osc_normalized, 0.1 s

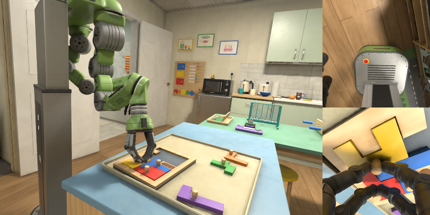R 50 -541 52, -8 -30 -95, 97 -25 0, 10, tips 18 -12 146, 18 14 146, -18 7 146, -18 -5 146. L 384 51 47, 0 0 -100, 0 -100 0, 126, tips 18 74 147, 18 -74 147, -18 -74 147, -18 74 147. Base. Camera -288 -1004 331, 65 74 -17, 75 -65 7

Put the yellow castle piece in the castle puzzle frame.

[0.000, 0.000, 0.000, 0.000, 0.000, 0.000, 0.81, 0.000, 0.000, 0.000, 0.000, 0.000, 0.000, 0.000, 0.000, 0.000, 0.000, 0.000, 0.000, 0.000, 0.000, 0.000, 0.000, 0.000, 0.000, -1.00, 0.000, 0.000, 0.000, 0.000, 0.000, 0.000, 0.000, 0.000, 0.000, 0.000, 0.000, 0.000, 0.000, 0.000, 0.000]
